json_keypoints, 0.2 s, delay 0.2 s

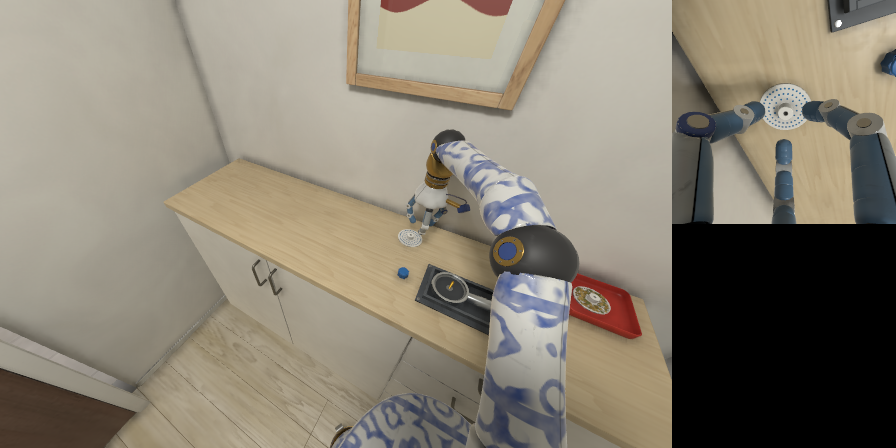R 606 228 80, 0 0 -100, -69 73 0, 41, tips 0 -29 146, 25 14 147, -25 14 146. Base. Camera 12 192 595, 63 35 -69, 49 -87 0
{"arm": {"points": [606.1, 228.1, 199.7, 626.9, 205.2, 79.7, 584.7, 249.8, 79.7], "thumb": [0.0, -28.8, 146.0], "index": [24.6, 14.1, 146.5], "middle": [-25.1, 14.4, 146.3]}, "base": [0.0, 0.0, 0.000]}

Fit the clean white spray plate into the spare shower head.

{"arm": {"points": [605.6, 249.8, 165.6, 626.1, 226.8, 45.6, 584.6, 271.7, 45.5], "thumb": [0.0, -28.4, 146.0], "index": [24.8, 14.1, 146.6], "middle": [-25.2, 13.9, 146.3]}}
